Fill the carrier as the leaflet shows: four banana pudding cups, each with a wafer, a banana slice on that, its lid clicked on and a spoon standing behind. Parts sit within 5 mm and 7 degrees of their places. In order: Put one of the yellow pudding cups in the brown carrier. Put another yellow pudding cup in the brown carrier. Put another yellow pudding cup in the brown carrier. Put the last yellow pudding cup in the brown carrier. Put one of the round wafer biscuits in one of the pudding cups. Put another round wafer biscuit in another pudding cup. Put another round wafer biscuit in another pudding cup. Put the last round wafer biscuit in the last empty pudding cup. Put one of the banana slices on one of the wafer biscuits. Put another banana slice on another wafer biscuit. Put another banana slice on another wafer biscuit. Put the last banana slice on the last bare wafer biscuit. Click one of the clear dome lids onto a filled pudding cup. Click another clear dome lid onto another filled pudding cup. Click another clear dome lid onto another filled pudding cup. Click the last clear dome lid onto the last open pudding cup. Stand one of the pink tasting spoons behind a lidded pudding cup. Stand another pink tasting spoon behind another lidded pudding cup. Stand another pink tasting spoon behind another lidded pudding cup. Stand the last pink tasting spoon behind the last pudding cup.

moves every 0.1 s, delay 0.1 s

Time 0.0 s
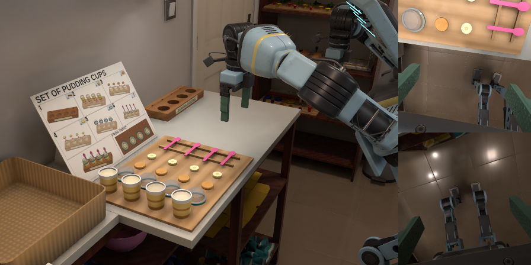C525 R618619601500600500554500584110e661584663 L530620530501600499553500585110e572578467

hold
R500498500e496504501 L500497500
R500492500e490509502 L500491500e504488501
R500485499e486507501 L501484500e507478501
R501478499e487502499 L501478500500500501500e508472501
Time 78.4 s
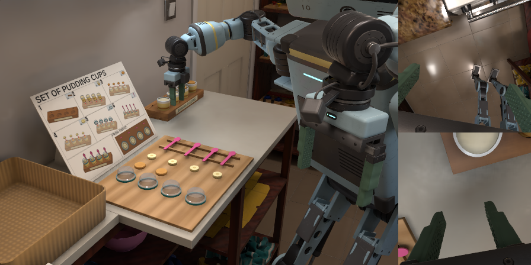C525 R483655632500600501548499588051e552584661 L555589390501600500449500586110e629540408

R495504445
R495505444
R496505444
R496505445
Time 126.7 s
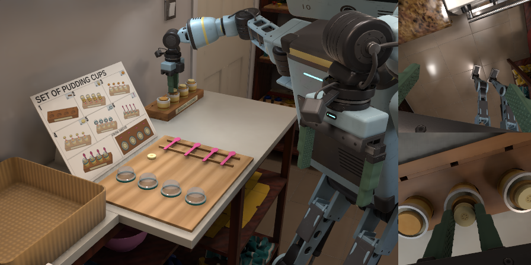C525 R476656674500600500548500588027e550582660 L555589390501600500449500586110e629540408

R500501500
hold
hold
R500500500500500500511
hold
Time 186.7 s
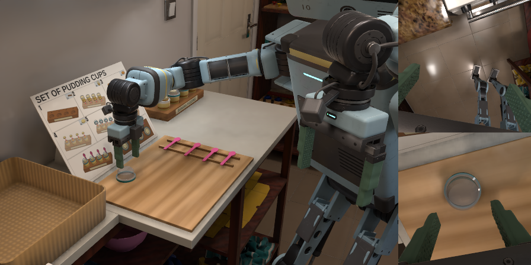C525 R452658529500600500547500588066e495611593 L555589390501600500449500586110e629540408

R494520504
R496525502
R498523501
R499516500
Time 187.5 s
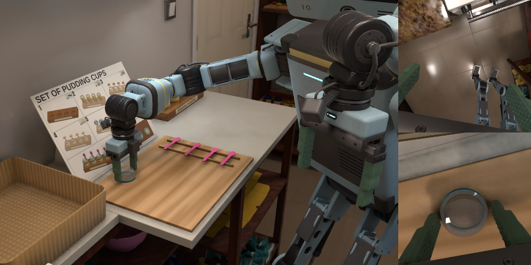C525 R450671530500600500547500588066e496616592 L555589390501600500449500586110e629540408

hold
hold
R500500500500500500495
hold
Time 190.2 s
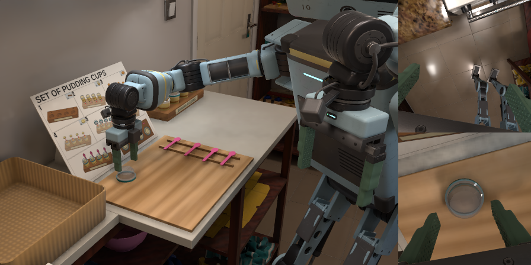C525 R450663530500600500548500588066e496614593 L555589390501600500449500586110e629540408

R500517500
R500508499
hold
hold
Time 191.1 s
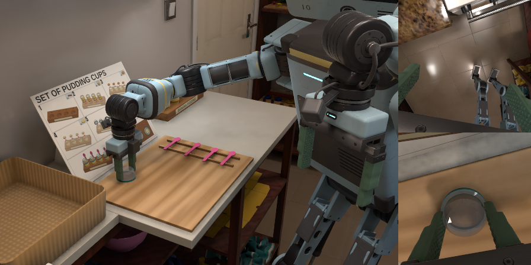C525 R450670530500600500548500588049e497617592 L555589390501600500449500586110e629540408

hold
R500500500500500500508
R500500500500500500490
hold
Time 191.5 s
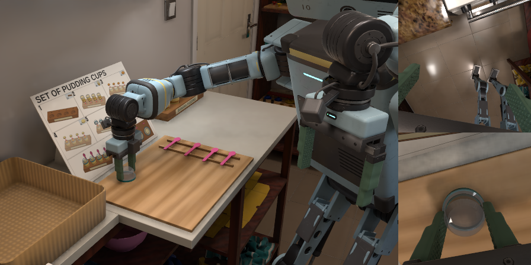C525 R450670530500600500548500588047e497617592 L555589390501600500449500586110e629540408

hold
hold
R500500500500500500503
hold
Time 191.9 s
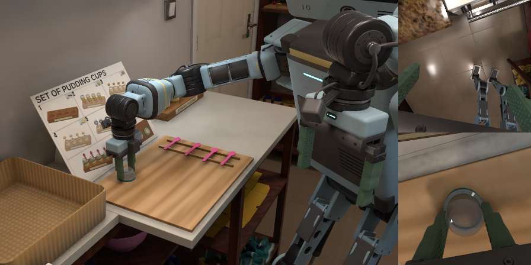C525 R450670530500600500548500588046e497617592 L555589390501600500449500586110e629540408

hold
hold
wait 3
R500493501
R502485503
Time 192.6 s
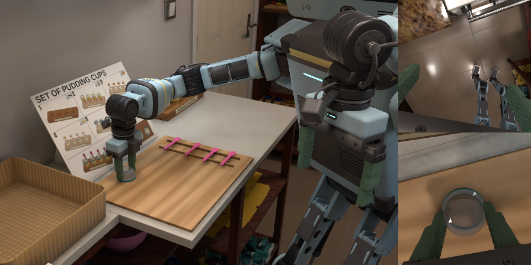C525 R450670530500600500548500588047e497617592 L555589390501600500449500586110e629540408

R507476512
R514472523
R520478535
R525488543
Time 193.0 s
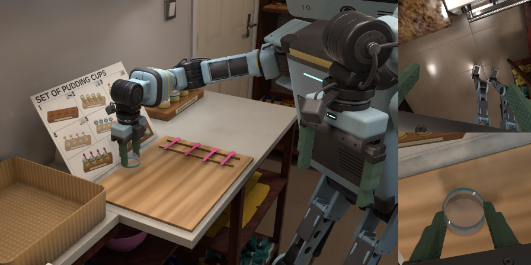C525 R454660537499600500548501588047e497614599 L555589390501600500449500586110e629540408

R526492548
R525493549
R523493549
R521493550
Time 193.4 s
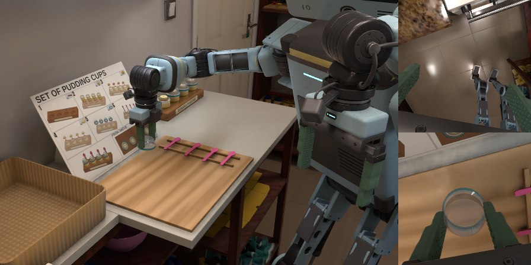C525 R464656558499600500548501588047e504610621 L555589390501600500449500586110e629540408

R519493552
R517493552
R515493552
R512493553
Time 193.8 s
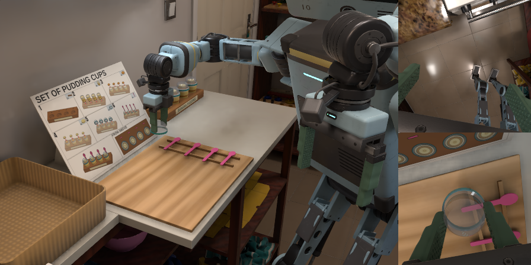C525 R472654581499600500548501588047e517600641 L555589390501600500449500586110e629540408

R509493553
R507493554
R505493554e531476516
R502493554501500499500
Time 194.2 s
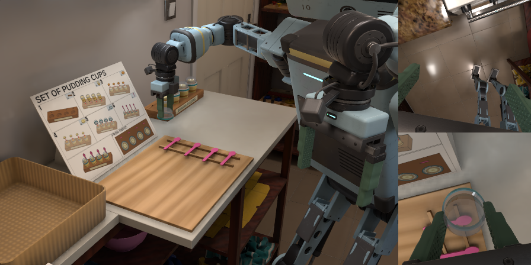C525 R475650608500600500548500588047e536584654 L555589390501600500449500586110e629540408

R499493554
R498494555
R495493554
R493493553
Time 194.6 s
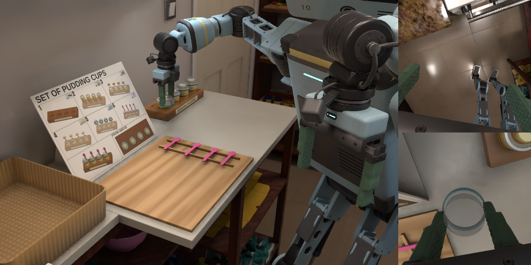C525 R473648629500600500548500588047e543579657 L555589390501600500449500586110e629540408

R491493553
R490494551
R492501541
R494508529
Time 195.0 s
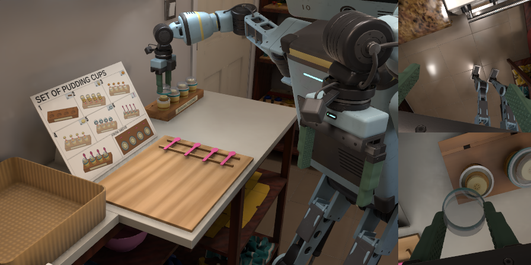C525 R469645651500600500548500587047e545577658 L555589390501600500449500586110e629540408

R497513516
R499514505
R500509500500499500500
hold
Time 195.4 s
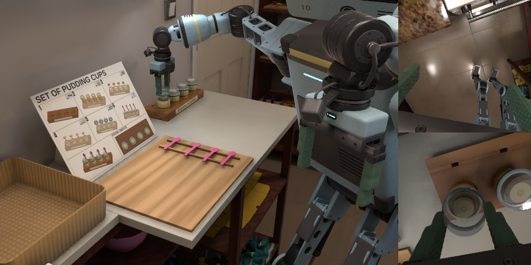C525 R468651657500600500548500588048e543579657 L555589390501600500449500586110e629540408

hold
R501504498502500503500e507499502
R503508497504500507497e512496504
R503509498504500506500
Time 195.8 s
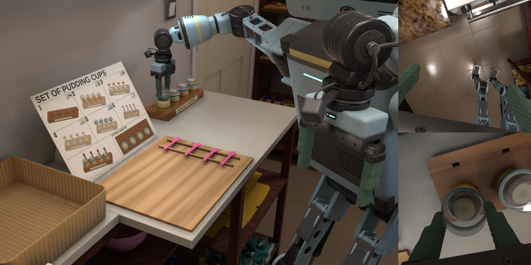C525 R468653656495600503548500588049e546578658 L555589390501600500449500586110e629540408

R502507499502500504500
R500506500501500502506
R499503501
R499502501
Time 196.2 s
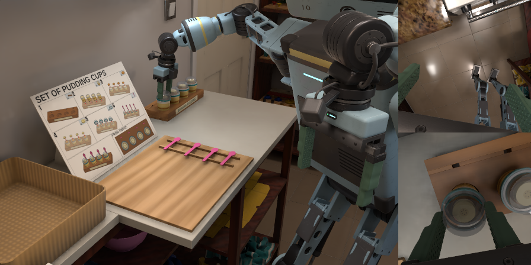C525 R468655656491599505548500588049e547577659 L555589390501600500449500586110e629540408

R498501501
hold
hold
R500501501498500498500
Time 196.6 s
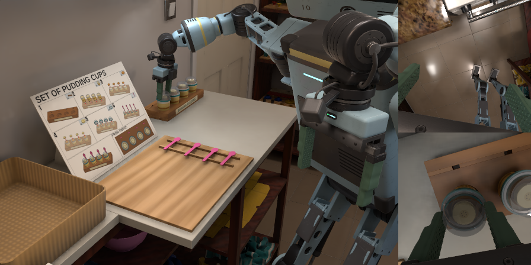C525 R468655656491599505548500588050e546578658 L555589390501600500449500586110e629540408

R500503501497500495500
R499503500497500494500
R500503499497500495500
R500501499498500497500
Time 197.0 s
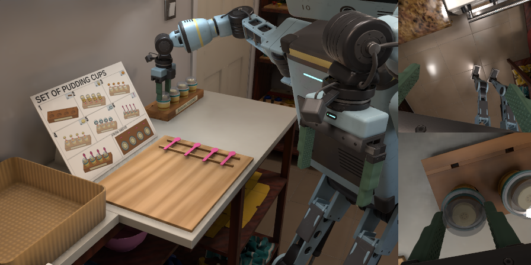C525 R468656656498600501548500588050e544580658 L555589390501600500449500586110e629540408

R500501500
hold
hold
R500503500
R500506500
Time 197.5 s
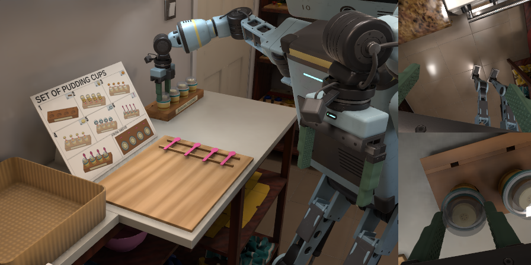C525 R468657656500600500548500588050e542581657 L555589390501600500449500586110e629540408

R500509500
R500512500
R500513500500500499504
R500513500
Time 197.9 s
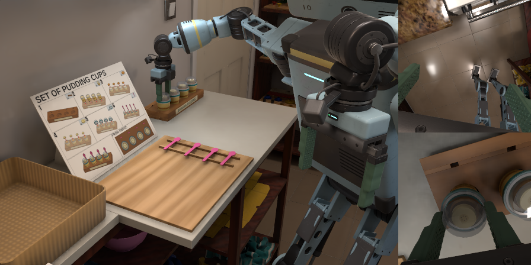C525 R468657656499600500548501588050e542581657 L555589390501600500449500586110e629540408

hold
R500512500
R500509500
R500506500
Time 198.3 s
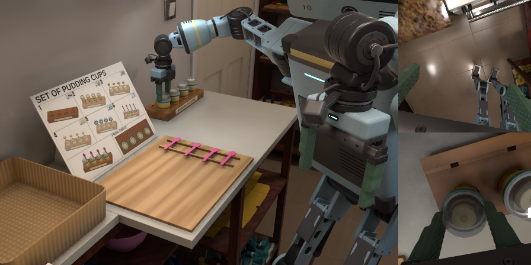C525 R468657656499600500548501588050e542581657 L555589390501600500449500586110e629540408

R500504500
R500502500
hold
hold
R500502500500500499510
